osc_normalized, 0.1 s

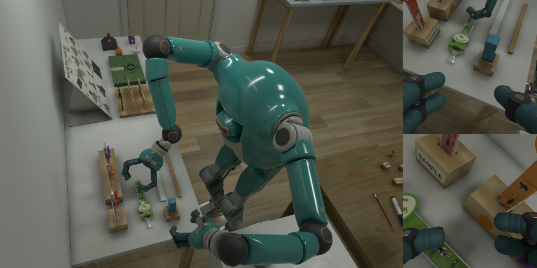R 564 24 64, 73 17 -66, 50 -79 35, 42, tips 0 -30 129, 12 29 131, -12 29 131. L 504 300 172, 9 -70 -71, -99 -13 0, 47, tips 0 33 145, 12 -32 147, -12 -32 146. Base. Camera 759 628 1040, -42 -53 -74, -85 51 11

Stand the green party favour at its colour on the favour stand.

[-0.013, 0.013, -0.008, -0.063, 0.101, 0.087, 0.33, 0.000, 0.000, 0.000, 0.000, 0.000, 0.000, 0.000, 0.000, 0.000, 0.000, 0.000, 0.000, 0.000, 0.000, 0.000, 0.25, 0.000, 0.000, 0.000, 0.000, 0.000, 0.000, 0.000, 0.000, 0.000, 0.000, 0.000, 0.000]
